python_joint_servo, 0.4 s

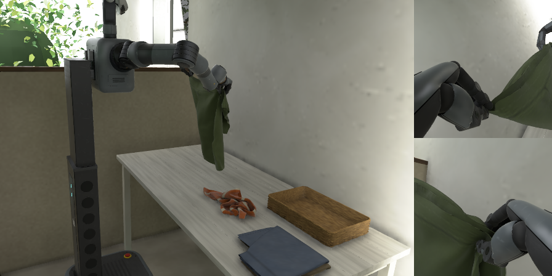R joints 64 83 -84 114 24 -2 87, 612 -135 1307, 18 52 -83, 85 34 40, 0, tips 18 47 119, 25 61 125, 6 59 125, -13 53 121. L joints 48 93 -47 118 118 -20 -15, 602 209 1369, 29 -43 -86, -69 53 -49, 0, tips 11 -40 122, 24 -48 124, 6 -48 125, -13 -48 121. Torso joints 941. Base. Camera -393 -1690 1548, 50 83 -27, 86 -50 4
right.servo_j([1.123, 1.456, -1.465, 1.993, 0.420, -0.037, 1.526])
right.gripper.move(0.000)
right.move_thumb(0.018, 0.047, 0.119)
right.move_index(0.025, 0.061, 0.125)
right.move_middle(0.006, 0.059, 0.125)
right.move_ring(-0.013, 0.053, 0.121)
left.servo_j([0.833, 1.630, -0.814, 2.059, 2.058, -0.345, -0.255])
left.gripper.move(0.000)
left.move_thumb(0.011, -0.040, 0.122)
left.move_index(0.024, -0.048, 0.124)
left.move_middle(0.006, -0.048, 0.125)
left.move_ring(-0.013, -0.048, 0.121)
torso.move(0.941)
base.move(0.000, 0.000, 0.000)

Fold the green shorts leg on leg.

right.servo_j([1.210, 1.393, -1.617, 1.929, 0.481, 0.070, 1.539])
right.move_thumb(0.021, 0.070, 0.106)
right.move_index(0.023, 0.038, 0.115)
right.move_middle(0.006, 0.046, 0.119)
left.servo_j([0.746, 1.622, -0.612, 1.972, 2.385, -0.548, -0.592])
left.move_thumb(0.022, -0.073, 0.104)
left.move_index(0.022, -0.026, 0.112)
left.move_middle(0.006, -0.037, 0.118)
left.move_ring(-0.012, -0.048, 0.121)
torso.move(0.939)
